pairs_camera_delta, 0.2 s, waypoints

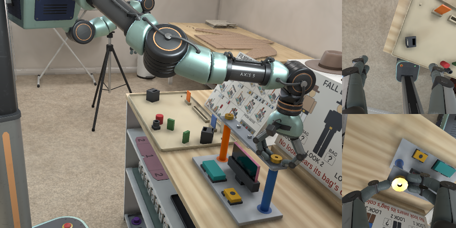R 278 127 925, -8 91 41, -74 -33 59, 31, tips 0 -25 129, 12 24 131, -12 24 130. L -134 -273 1619, -7 91 41, 61 37 -70, 126, tips 0 75 145, 12 -74 147, -12 -74 147. Base. Camera 643, 8 -91 -41

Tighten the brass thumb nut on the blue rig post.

R: position x=+1 y=+0 z=+0 rotation rx=+1.7 ry=-20.9 rz=-9.7 grip=-9 thumb thumb_x=+0 thumb_y=+5 thumb_z=+0 index index_x=+0 index_y=-5 index_z=-1 middle middle_x=+0 middle_y=-5 middle_z=+0 | L: position x=+0 y=+0 z=+0 | base forward=+0 left=+0 turn_left=+0.0
